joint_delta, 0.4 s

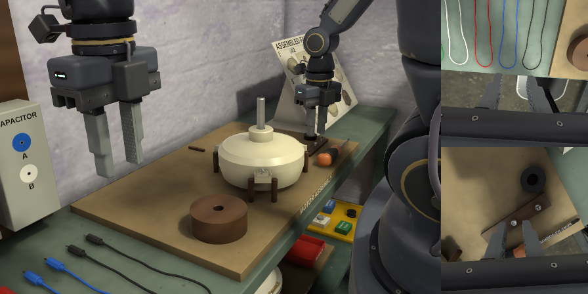R joints 17 28 -7 110 -26 37 28, 401 -353 66, 0 0 -100, -50 -87 0, 22. L joints -8 9 -15 106 -20 64 2, 394 298 230, 0 0 -100, 0 -100 0, 34. Torso joints 542. Base. Camera 60 577 405, 53 -77 -37, -83 -56 -3

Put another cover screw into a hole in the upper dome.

R501523494500494476507500 B500500500
